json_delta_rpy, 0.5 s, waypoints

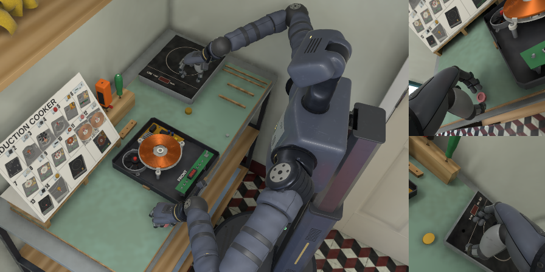R 493 -362 963, 0 0 -100, 98 -18 0, 49, tips 15 14 124, 24 79 125, 6 79 125, -10 41 65, -22 40 59. L 405 236 863, -1 0 -100, -99 11 1, 27, tips 15 -26 124, 23 -68 125, 6 -68 125, -10 -40 66, -21 -39 59. Base. Camera 209 910 2253, 9 -61 -79, -96 -25 8

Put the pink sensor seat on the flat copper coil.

{"right": {"position": {"x": 0.1, "y": 0.2, "z": 0.1}, "thumb": {"thumb_x": 0.2, "thumb_y": -0.3, "thumb_z": 0.0}, "index": {"index_x": 0.0, "index_y": -0.5, "index_z": 0.0}, "middle": {"middle_x": 0.0, "middle_y": 0.1, "middle_z": 0.0}, "ring": {"ring_x": 0.0, "ring_y": 0.0, "ring_z": 0.1}, "little": {"little_x": 0.2, "little_y": -0.3, "little_z": -0.8}}, "left": {"position": {"x": 0.7, "y": -0.1, "z": -8.8}, "rotation": {"roll": -0.4, "pitch": -0.2, "yaw": -0.2}, "grip": 0.23, "thumb": {"thumb_x": 0.0, "thumb_y": -4.0, "thumb_z": 0.0}, "index": {"index_x": 0.0, "index_y": 4.0, "index_z": 0.0}, "middle": {"middle_x": 0.0, "middle_y": 4.0, "middle_z": 0.0}, "ring": {"ring_x": 0.0, "ring_y": 0.0, "ring_z": 0.3}, "little": {"little_x": -0.3, "little_y": -0.1, "little_z": -0.4}}}
